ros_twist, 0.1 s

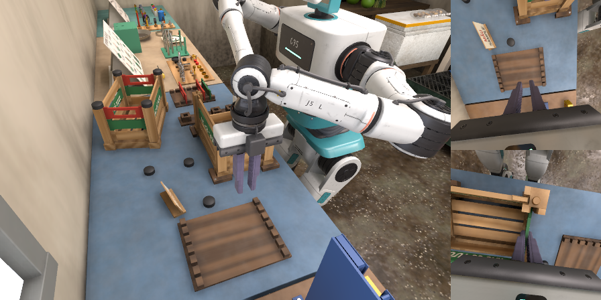R 353 123 102, 1 0 -100, -2 100 0, 6. L 459 382 215, 0 1 -100, -100 -2 0, 20. Base. Camera 632 771 667, -24 -73 -64, -95 31 -1

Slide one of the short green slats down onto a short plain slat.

right_twist: {linear: {x: 0.000, y: 0.000, z: 0.000}, angular: {x: 0.00, y: 0.00, z: 0.00}}
right_gripper: {position: 0.020}
left_twist: {linear: {x: 0.000, y: 0.000, z: 0.000}, angular: {x: 0.00, y: 0.00, z: 0.00}}
left_gripper: {position: 0.020}
cmd_vel: {linear: {x: 0.000, y: 0.000}, angular: {z: 0.00}}
